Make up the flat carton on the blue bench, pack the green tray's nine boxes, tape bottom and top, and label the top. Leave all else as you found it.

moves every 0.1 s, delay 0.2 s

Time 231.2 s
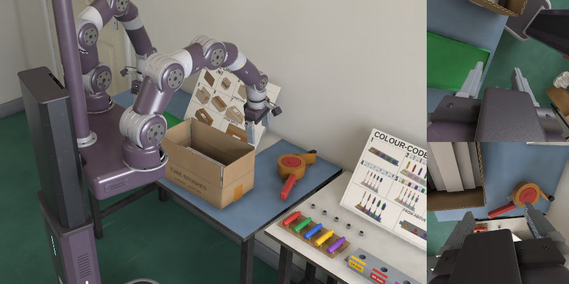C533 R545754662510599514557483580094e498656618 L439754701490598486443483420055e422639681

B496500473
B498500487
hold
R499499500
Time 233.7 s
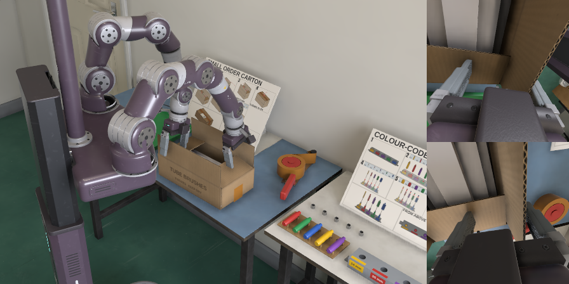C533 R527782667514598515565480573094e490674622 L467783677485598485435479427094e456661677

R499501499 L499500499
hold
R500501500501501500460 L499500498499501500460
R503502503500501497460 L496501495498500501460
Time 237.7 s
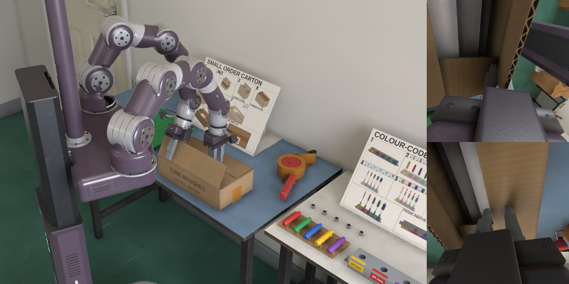C533 R506786667496600496566506575011e485678630 L463786672466587464441450436012e462672683

L502501502
R500504498 L506497503501500498500
R501504499499501500500 L510491505503500497500
R503504501 L517481507505500495500
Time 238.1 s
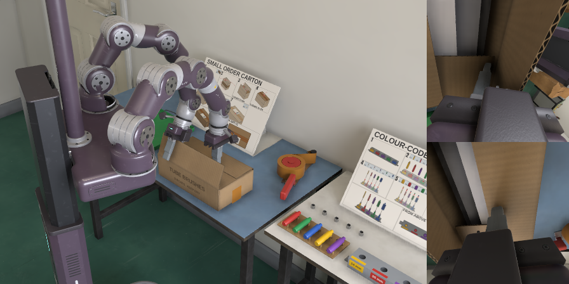C533 R507787667496600496566506575000e485678631 L463786671466586463442450436027e462671683

R505504502500500500500 L521474508507500493500
R506504502 L526473509510500491500
R504504501 L529481511512500489500
L529495514513500488500
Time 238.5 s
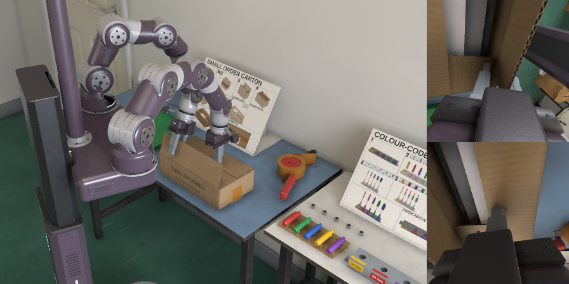C533 R508787669496600496567506574000e485679631 L469780674472591469439458433028e460664680

R501504498 L527509517513499489500
L521520515510499491500
L515527511507499492500
L506528504505500494500
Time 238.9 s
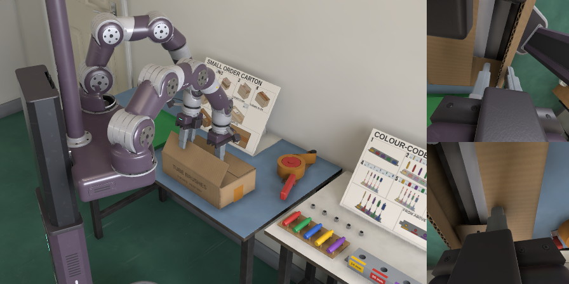C533 R509787670496600497567505574000e486680631 L480777679487598486434481427029e459659676

R499502497 L501524498505499496500
R505492496 L500507493
R511481496500500500500 L500487489504499498500
R515473500 L498475488
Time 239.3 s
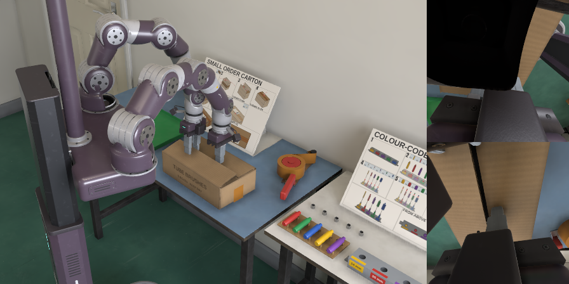C533 R509787670496600496567505574000e486679631 L484786683495600493433491427033e461665677

R514471503 L492472488
R514469501 L484472493
R515469493500500499500 L479470499501500499500
R517468484501500499500 L474468506
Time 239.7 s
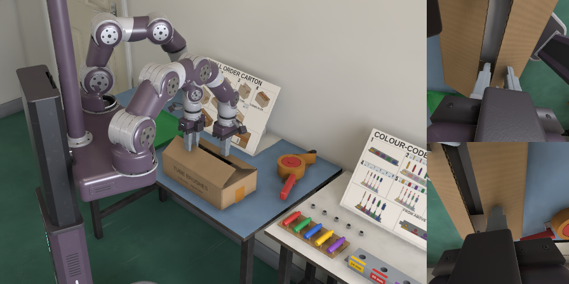C533 R515777670496600496567505574000e488674629 L483777679496600496433495426028e457657672

R516469477501500499500 L471468510501500500500
R509480483 L480480507
R502493492 L491493502
R501500498
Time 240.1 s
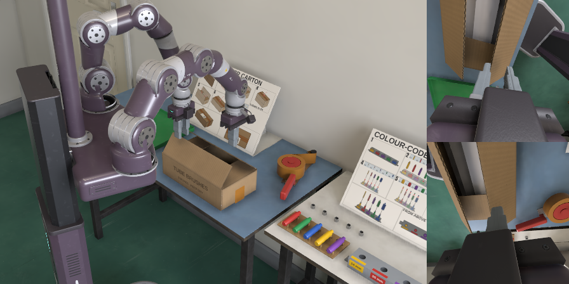C533 R522764664497600498567503574000e489663623 L474764681499600497433497426028e445645671

hold
hold
L498499498
R498499498 L498499497
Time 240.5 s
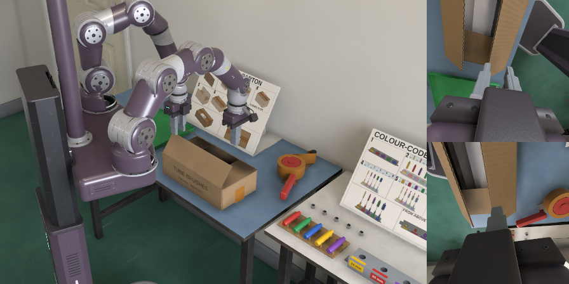C533 R523762662497600497567504574000e490662622 L472762682498600497433497426028e444643671

R498499498 L498499497
L499499498
hold
hold
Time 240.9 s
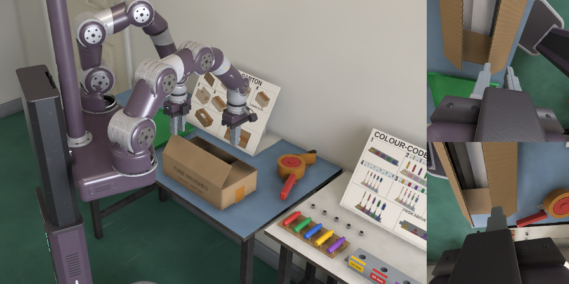C533 R522762662498600497567504574000e489662622 L471762681498600498433497426028e443643671

R505497491500515499540 L517495498506497486540
R510496483500529499540 L532490497512495473540
R510496483500529499540 L531488494509496473540
R508497487500522499540 L525490492504498478536
R507498490499518500530 L522492496504498481500
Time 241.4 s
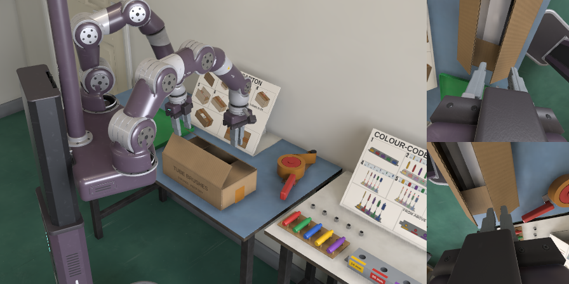C533 R525761658498600498584503554039e491660619 L480760681521597508438520424068e438641666

R508498490499518500500 L522492497505498482500e498503495
R510498486500525499500e503500497 L528488496506498477500e509503495
R512498482500532498500 L534484494507498472500
R513498480500534499500 L535484491496504476500
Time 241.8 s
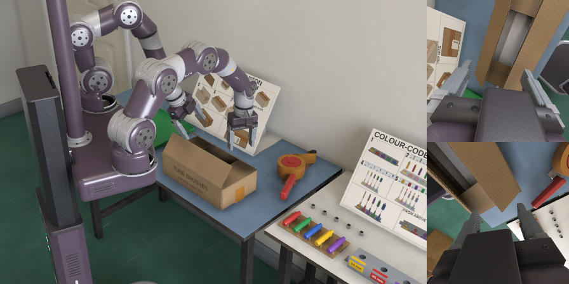C533 R529760653497600498596503526070e493659616 L490756679547587515449540424094e438643664

R512499480499534499500 L534485487483512483500
R513499481499535499500 L531487484476517495500
R514500482499535499500 L528489484475518506500
R514501482499534499500 L527490487476519513500
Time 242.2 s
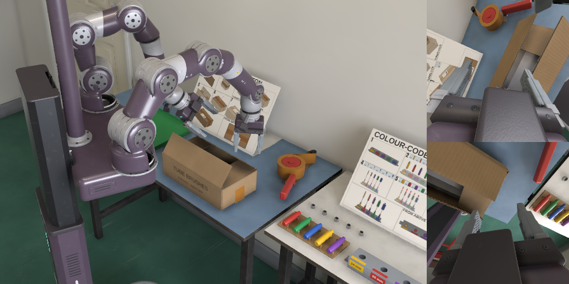C533 R534760646498600499598502482070e495658612 L503751676570571505457548423094e439645666

R512502482499531499500 L523491488477519515500
R511502482500530499500 L516493490480516514500
R511502482500532499500 L506496495489509509500
R512502481499535499500
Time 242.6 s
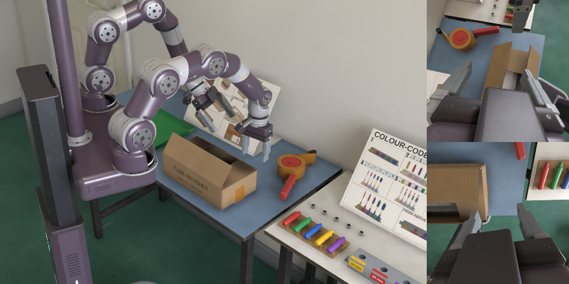C533 R540761639498600499577501436070e499658608 L515746670555574462433513427094e454642678

R513503480499536499500
R513504480500536499500
R514506480500537499500
R514507480499537499500
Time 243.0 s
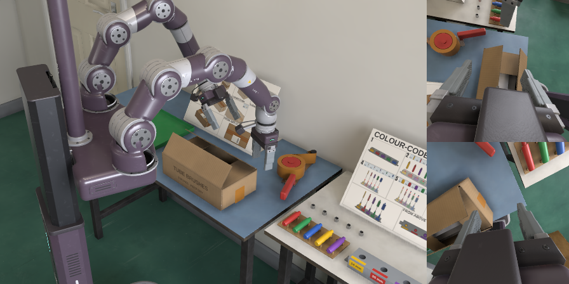C533 R546762631498600499536500407070e502659604 L517745668545574451427500432094e458644681

R513507481499536499500
R512507481499536499500
R513507481500537499500
R513508481500537499500
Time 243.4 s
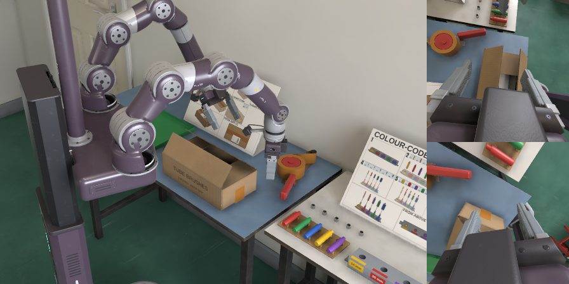C533 R553766621498600499475499403070e507663598 L517745668546574451427500432094e458644681

R513509482499536499500
R513509482499536499500
R512510482499536498500
R512510482500537498500
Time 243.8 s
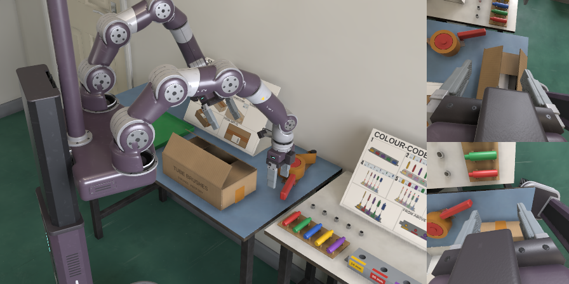C533 R559770613498600500428498431070e512667594 L517745668546574451427500432094e458644681

R512511482500537499500
R513510482499536499500
R512512482499537499500
R512512483500536499500
